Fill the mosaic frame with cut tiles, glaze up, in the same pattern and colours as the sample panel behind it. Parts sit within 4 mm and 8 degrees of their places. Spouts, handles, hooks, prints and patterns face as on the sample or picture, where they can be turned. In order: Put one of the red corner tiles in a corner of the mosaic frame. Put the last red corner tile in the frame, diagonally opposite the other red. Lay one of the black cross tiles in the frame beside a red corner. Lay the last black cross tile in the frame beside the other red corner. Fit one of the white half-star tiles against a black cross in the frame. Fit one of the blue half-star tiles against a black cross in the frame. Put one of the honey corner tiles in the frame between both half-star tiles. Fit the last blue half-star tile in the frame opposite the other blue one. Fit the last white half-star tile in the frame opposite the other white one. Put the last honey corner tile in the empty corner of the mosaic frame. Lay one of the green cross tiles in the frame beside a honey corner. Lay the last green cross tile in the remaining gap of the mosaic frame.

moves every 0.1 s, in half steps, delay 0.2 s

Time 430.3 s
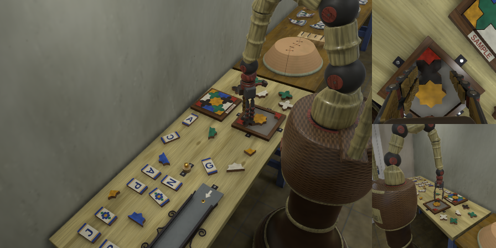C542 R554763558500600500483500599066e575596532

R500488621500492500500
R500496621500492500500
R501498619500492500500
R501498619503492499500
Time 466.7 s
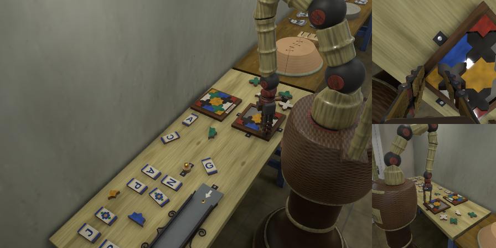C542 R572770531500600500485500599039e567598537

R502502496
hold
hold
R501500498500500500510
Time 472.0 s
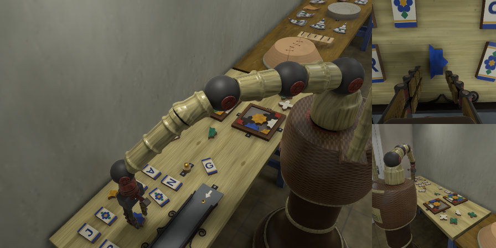C542 R429769416500600500557500582048e517646443

hold
hold
R504506505
R505516507500502500500
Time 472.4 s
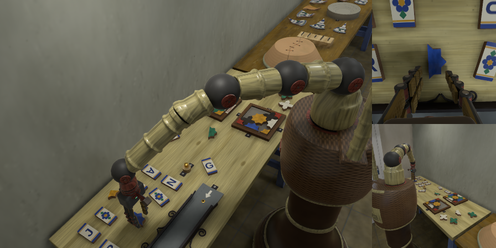C542 R430768417500600500557500582048e517645443

R506520506
R504516505
R505510503
R504504502499500502476
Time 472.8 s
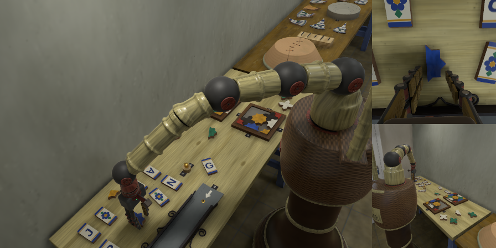C542 R430772417501600500558500581048e517647444

hold
hold
hold
R504496502
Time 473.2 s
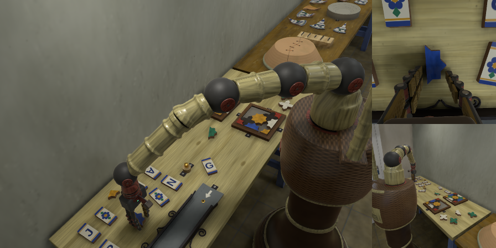C542 R430774417500600500558500581048e516648444

hold
hold
R504496502500500500493
hold
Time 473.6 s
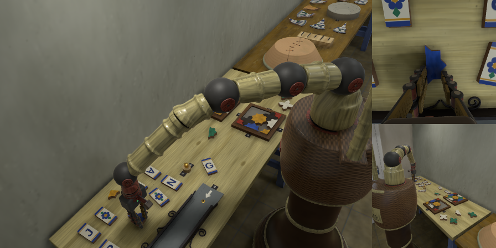C542 R430774417500600500558500581028e516648444

hold
R504492502
R504480502
R505464503500502500500
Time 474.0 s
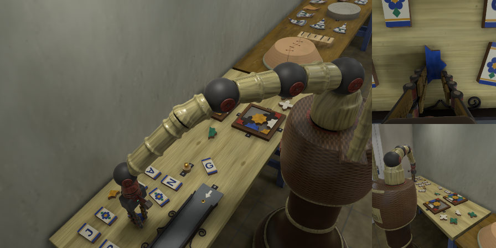C542 R430774417500600500558500581028e516649444

R512440511500514500500
R526424523500526500500
R547420548500538500500
R569434574501548498500
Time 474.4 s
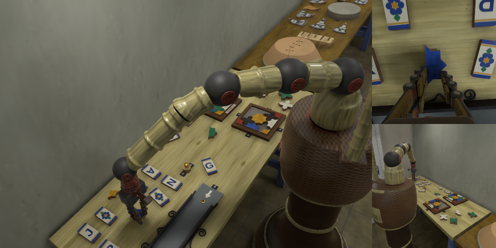C542 R431766419500600500564500577028e517642444

R584458589501552498500
R590480594501552498500
R590492594501552498500
R589496596501552498500
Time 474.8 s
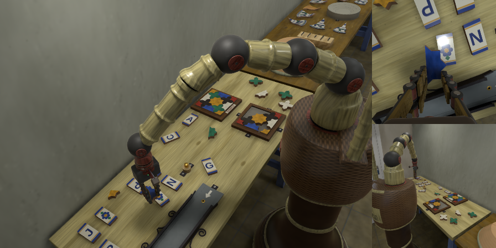C542 R446755434499600499586501551028e523618452

R590496594501552498500
R592496595501552498500
R590494594501552498500
R592496595501552498500
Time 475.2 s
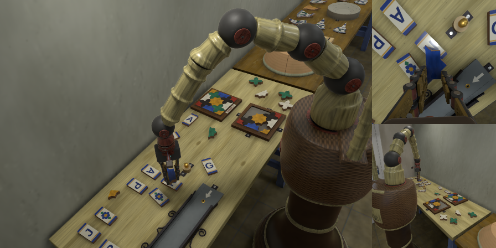C542 R465755454499600499599501515028e530604462

R590496594503550499500
R590496594504550497500
R590496594502552496500
R589496596501552498500
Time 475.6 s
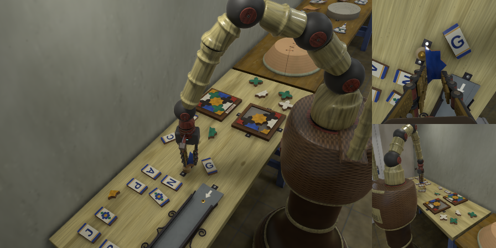C542 R484754475499600500597501477028e537595474

R589498596500552500500
R590496594501552498500
R588496593503552499500
R588496593503550499500
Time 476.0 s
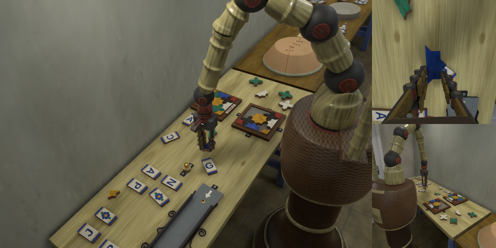C542 R503754495499600499581500441028e543590487

R588498593501550498500
R589498596501552498500
R589496596501552498500
R587496595503552499500
